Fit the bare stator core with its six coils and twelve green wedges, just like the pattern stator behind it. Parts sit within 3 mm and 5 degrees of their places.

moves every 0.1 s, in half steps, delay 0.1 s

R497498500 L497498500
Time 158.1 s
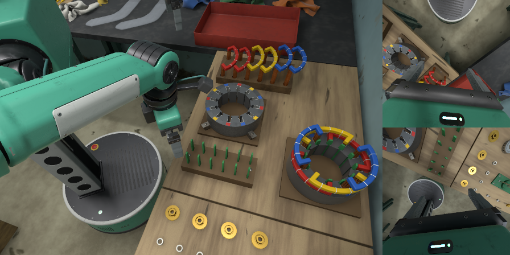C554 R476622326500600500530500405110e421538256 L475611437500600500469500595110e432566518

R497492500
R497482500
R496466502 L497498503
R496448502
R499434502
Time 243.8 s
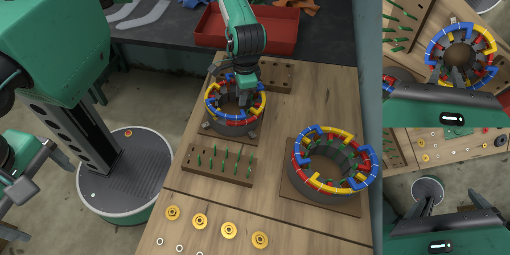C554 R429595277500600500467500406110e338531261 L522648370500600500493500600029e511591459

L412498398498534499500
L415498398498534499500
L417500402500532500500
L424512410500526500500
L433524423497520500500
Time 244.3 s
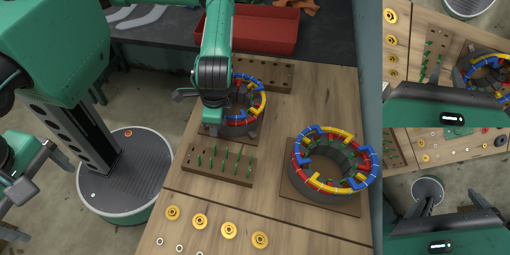C554 R429595277500600500467500406110e338531261 L502648345500600500521500598029e509591437

L458532450497512500500
L479532478
L494518495
hold
hold
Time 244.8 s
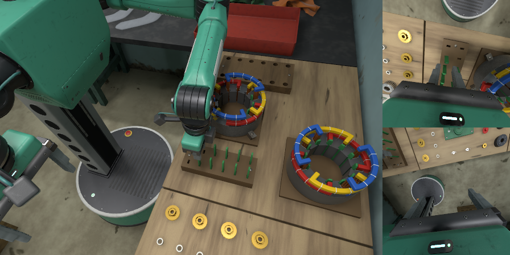C554 R429595278500600500467500406110e338531261 L492655332500600500530500595029e505595424

L497500503
L497502503
L491516505
L484532507
L485540506
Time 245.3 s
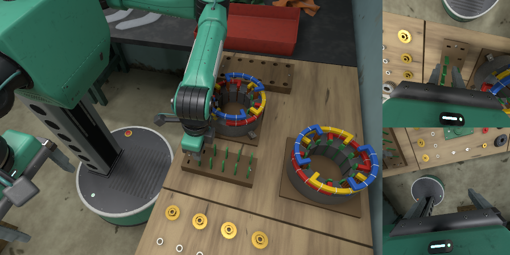C554 R429595277500600500467500406110e338531261 L491656333500600500530500595029e505596424

L495534503
L497522503
L497508503500500500479
hold
hold
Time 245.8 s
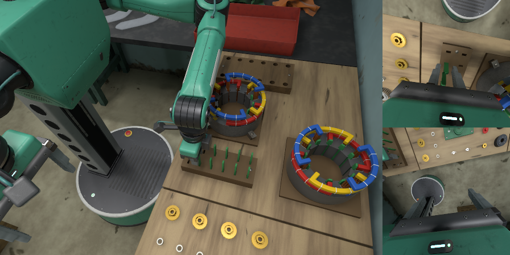C554 R429595277500600500467500406110e338531261 L489664333500600500530500595014e505600424

hold
L500494503
L500478503500500500495
L499458502
L499434502
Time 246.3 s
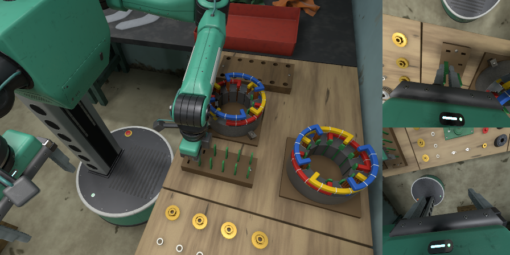C554 R429595277500600500467500406110e338531261 L489661333500600500530500595012e505599424

L499414504500498500500
L501392506500492500500
L506380512500482500500
L526396541500468500500
L548426575502456501500
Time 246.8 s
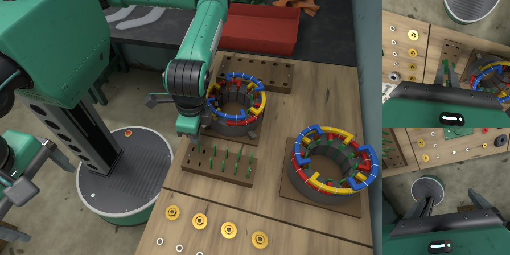C554 R429595277500600500467500406110e338531261 L492633336500600499517500599012e507584428

L566456600502448501500
L570482608500448500500
L573496610500446500500
L573500610500446500500
L573500610503448500500
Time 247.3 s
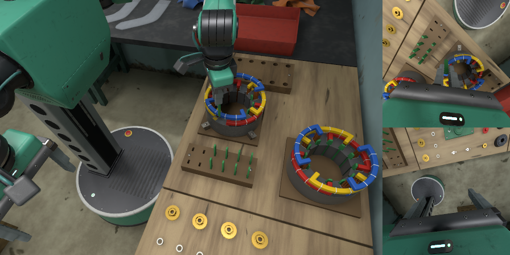C554 R429595278500600500467500406110e338531261 L510628364500600499469501595012e511582457

L573500610503448500500
L574500612500450500500
L569508602500458500500
L557538579500472500500
L538568551501486498500
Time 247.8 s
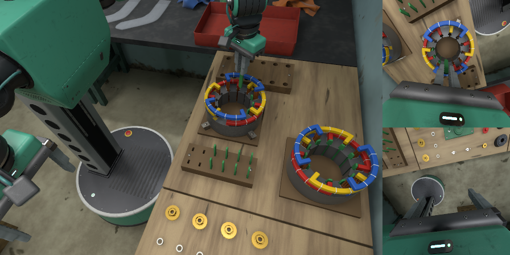C554 R429595278500600500467500406110e338531261 L528630389500600499435500576012e508583478

L521566528
L513546513500500500500
L503522505
hold
hold
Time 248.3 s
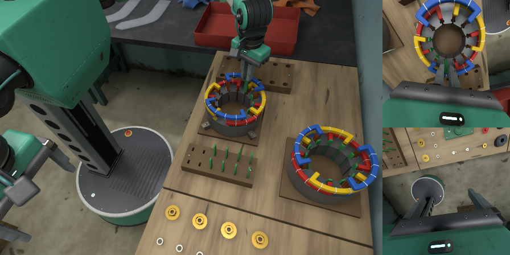C554 R429595278500600500467500406110e338531261 L532642395500600500433500574012e507590484

L499498502
hold
L502502504
L505504504
L506506505
L503506505
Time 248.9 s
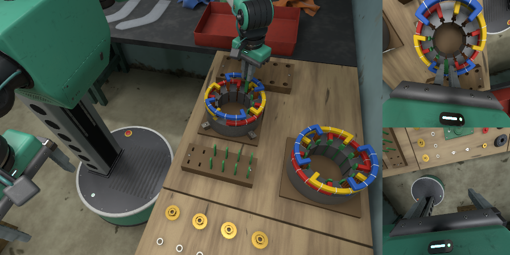C554 R429595278500600500467500406110e338531261 L533643395500600500433500574012e507590484

L502508504
L500508503
L499506502
L497502500
L496500499
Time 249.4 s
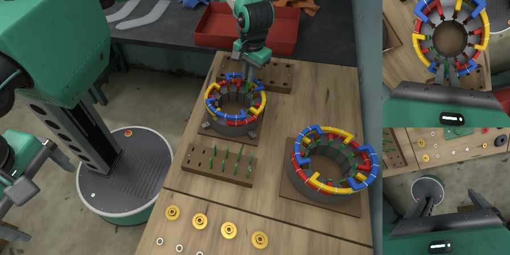C554 R429595278500600500467500406110e338531261 L534645395500600500433500574012e507591484

L496500499
L497502500
L497506500e500498500
L499508502
L500506503
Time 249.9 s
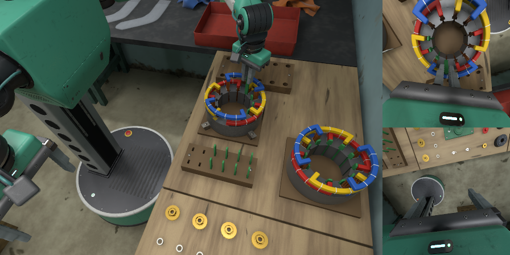C554 R429595278500600500467500406110e338531261 L533647395500600500433500574012e507591484

L500504503
hold
hold
L499516502
L497534503
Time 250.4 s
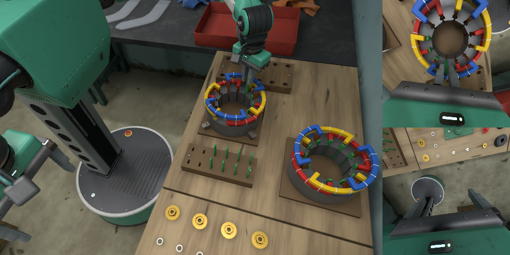C554 R429595278500600500467500406110e338531261 L533649395500600500433500574012e507592484

L497548503
L496552502
L497546500
L499534502
L499518502
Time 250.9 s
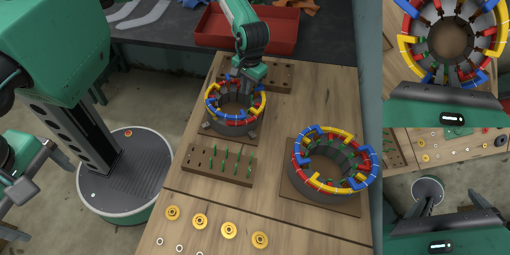C554 R429595278500600500467500406110e338531261 L533660395500600500433500574012e506597484

L499506502500500500510
L499500502500500500509
hold
hold
L499496502
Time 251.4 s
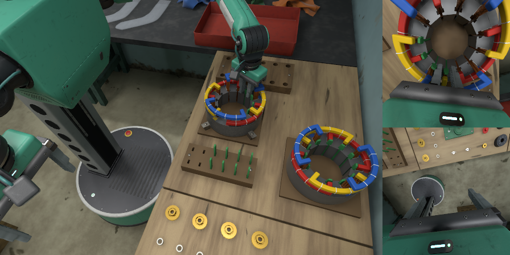C554 R429595278500600500467500406110e338531261 L533662395500600500433500574021e506598483

L499480502
L499460502
L497442500
L492434494500502500500
L474450459500514500500
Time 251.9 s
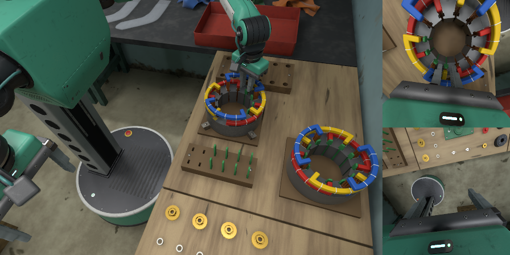C554 R429595278500600500467500406110e338531261 L533651395500600500433500574021e507594484

L456470421500528500508
L445488399500546500500
L442494394500562500500e515492402
L440498395498570499500
L440498395498570499500
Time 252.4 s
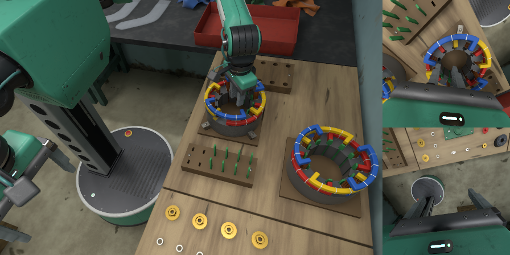C554 R429595277500600500467500406110e338531261 L520648369500600500472500596029e510591461

L441500398498570499500
L444502401500568500500
L449514410500556500500
L457524426497540500500
L474530456497522500500
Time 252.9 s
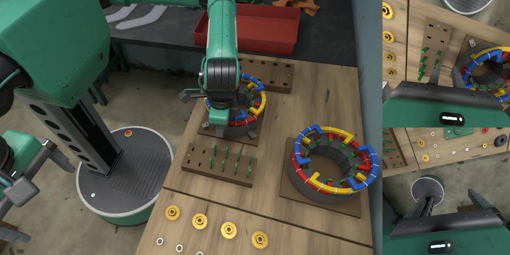C554 R429595277500600500467500406110e338531261 L507650345500600501523499597029e509592440

L488528480498510499500
L495518496
hold
hold
hold
L491516505
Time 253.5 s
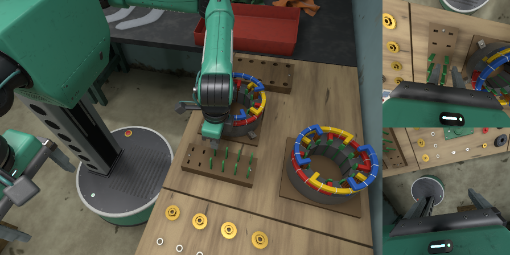C554 R429595277500600500467500406110e338531261 L504655341501600500531500595029e508595434

L484534507
L487540507
L493536505
L497522503
L499508502499500502479
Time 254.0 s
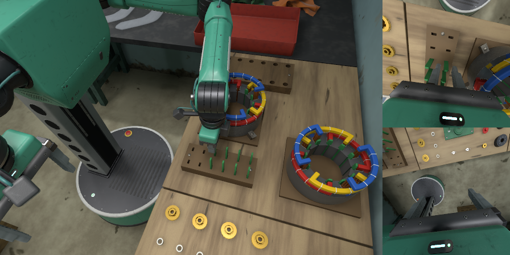C554 R429595277500600500467500406110e338531261 L502664342500600500531500595029e507600434

hold
hold
L497498503
L497494503
L499478502500500500495
L499458502
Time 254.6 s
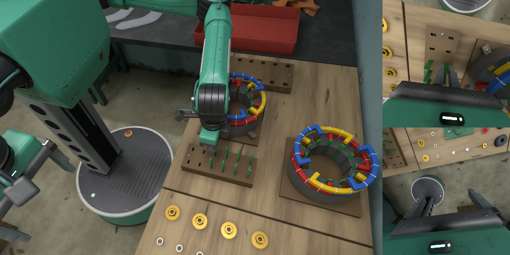C554 R429595277500600500467500406110e338531261 L502663342500600500531500595012e507599434

L499432502
L499414504501496498500
L501390506500482500500
L505382517500464500500
L519394549502438501500
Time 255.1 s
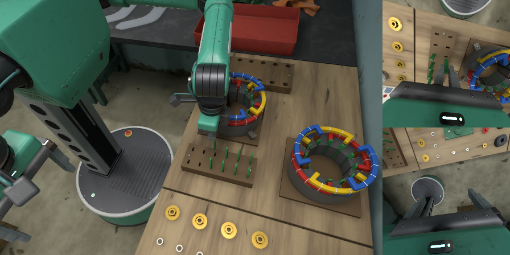C554 R429595277500600500467500406110e338531261 L502642342500600499522501598012e509587436

L535424584502418501500
L547458610502406501500
L553482620500404500500
L553498622502406501500
L553500622502406501500
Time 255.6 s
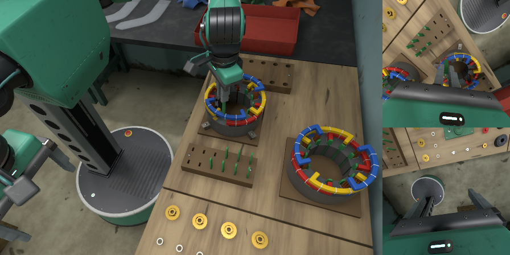C554 R429595278500600500467500406110e338531261 L513628367500600499446501584012e510582463

L550502620502412501500
L549508617501420498500
L538538593501444498500e480512582
L525566564500470500500
L514564534
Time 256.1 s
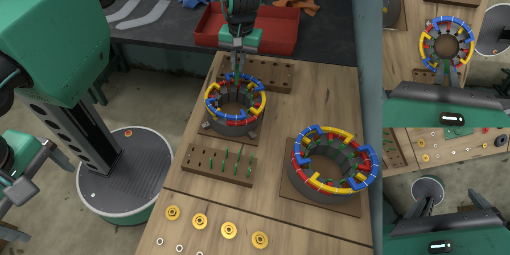C554 R429595278500600500467500406110e338532261 L525634395500600500405500533012e506586487

L505546517500498500500
L499524507
hold
L499500502
hold
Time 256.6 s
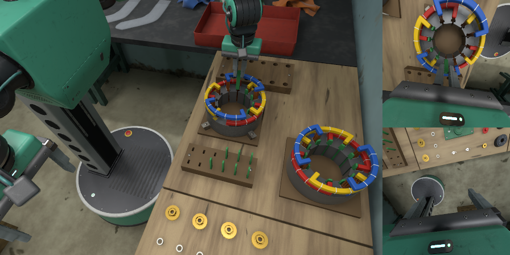C554 R429595278500600500467500406110e338532261 L526642398500600500405500530012e505589489

hold
hold
L499498504
L502502507
L502504510
L502506510
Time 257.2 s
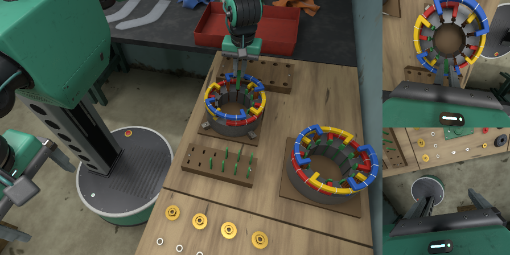C554 R429595278500600500467500406110e338532261 L527643399500600500405500530012e505589489

L501508506
L500510503
L499506502
L499502502
L497500500
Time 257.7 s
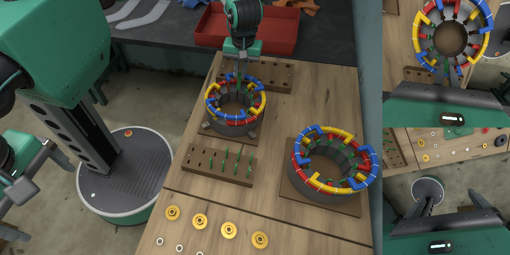C554 R429595278500600500467500406110e338532261 L527645400500600500405500530012e505590490

L497500497
L497502497
L497504500
L499506502
L500508503
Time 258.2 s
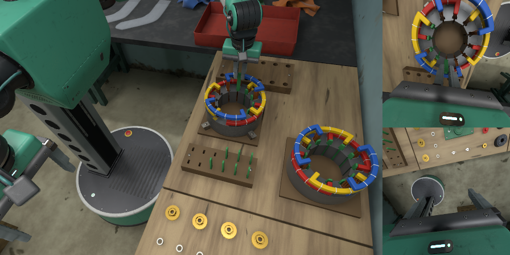C554 R429595278500600500467500406110e338532261 L527646399500600500405500530012e505590489

L497506503
L499502502
hold
L499498502
L499500502
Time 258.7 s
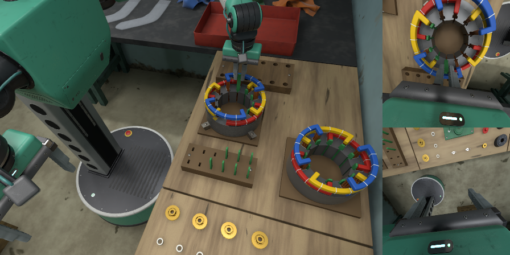C554 R429595278500600500467500406110e338532261 L527647399500600500405500530012e505591489

L499514502
L497530503
L497546503
L499552502
L497548500
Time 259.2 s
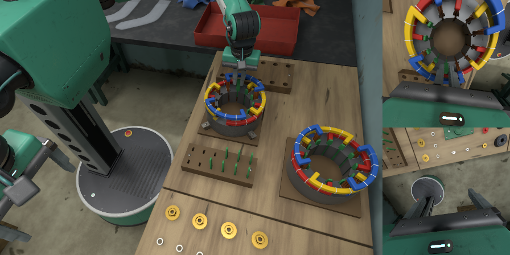C554 R429595278500600500467500406110e338532261 L527657400500600500405500530012e505595489

L496536502
L497520503
L499508502500500500510
L499500502500500500509
L497496500
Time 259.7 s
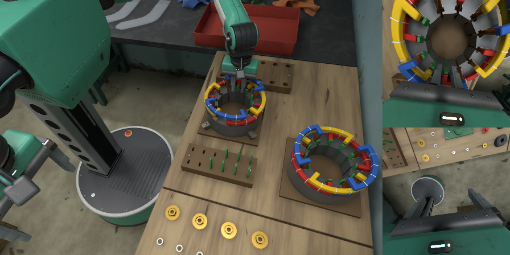C554 R429595278500600500467500406110e338532261 L527662400500600500405500531022e505598489

L499482502
L499462502
L498442499
L495434493500498500500
L480448458500486500500e514474460
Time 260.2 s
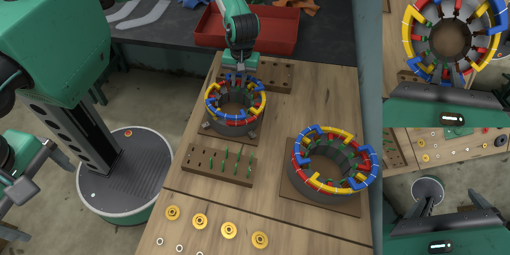C554 R429595278500600500467500406110e338532261 L527651399500600500405500530021e505593489

L464470417500470500508
L456488392500446500500
L454496388500426500500
L453498393500416500500
L453498393500414500500
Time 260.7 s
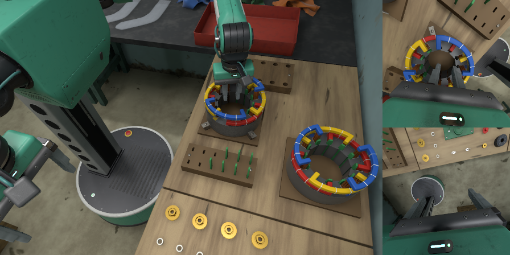C554 R429595277500600500467500406110e338531261 L516648372500600500402500478029e510592465

L451498391500412500500
L453498393500414500500
L454498391500412500500
L456500395500416500500
L460512406498432499500
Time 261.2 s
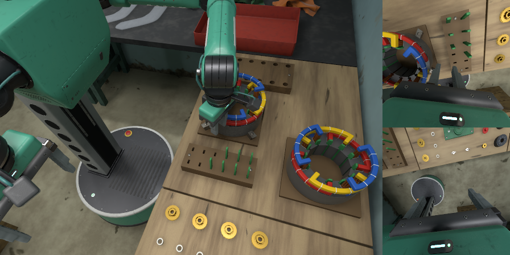C554 R429595277500600500467500406110e338531261 L504648343500600501448500415029e508594435

L464524420498452499500
L476532450498472499500
L489530478
L498520496
hold
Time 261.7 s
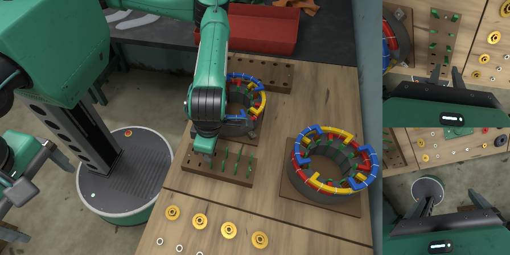C554 R429595277500600500467500406110e338531261 L499655330500600500470500405029e504598423

hold
hold
L504516501
L511534499500498500500
L508540499
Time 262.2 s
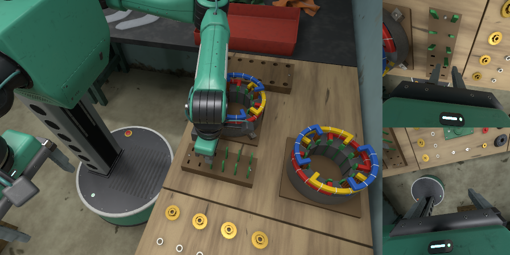C554 R429595277500600500467500406110e338531261 L500658330500600500469500405029e504599423

L503534500
L499522502
L497508503499500502479
hold
hold
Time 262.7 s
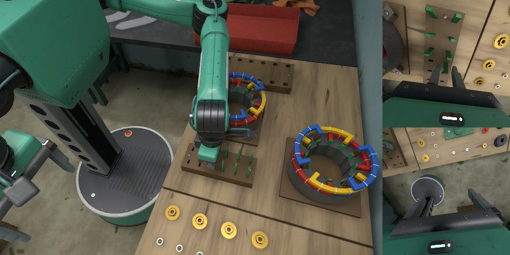C554 R429595277500600500467500406110e338531261 L501664330499600500470500405017e503603422

hold
L499494502
L499478502500500497495
L499458502
L500434503500500500500
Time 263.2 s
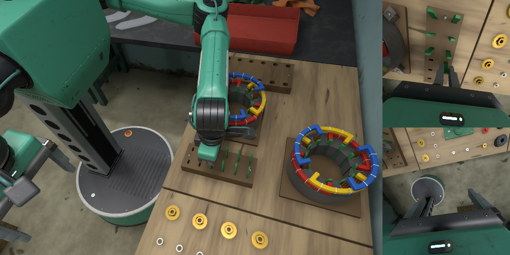C554 R429595277500600500467500406110e338531261 L501660330501600500470500405012e504601422

L499416504502502501500
L499394504500508500500
L501386511500518500500
L512396546500532500500
L523420580500544500500
